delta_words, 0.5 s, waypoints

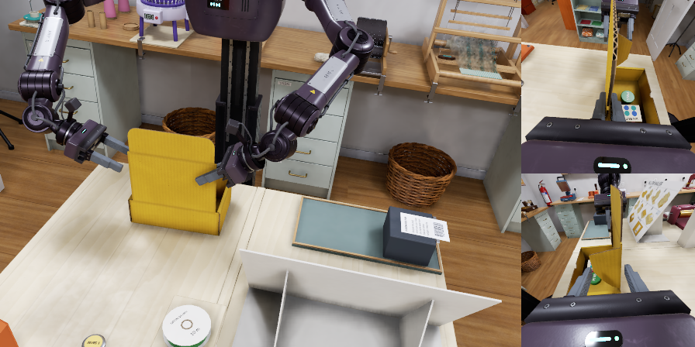R -285 626 917, 92 37 -15, -16 0 -99, 60. L -88 630 865, -80 58 14, 17 0 99, 8. Base. Camera 804, 4 57 82, 100 -8 0

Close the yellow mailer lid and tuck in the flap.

R left 40 up 70 near 40 tipnear 5 cw 12 tipleft 26 L right 1 down 6 tipaway 0 close 7 B500500500
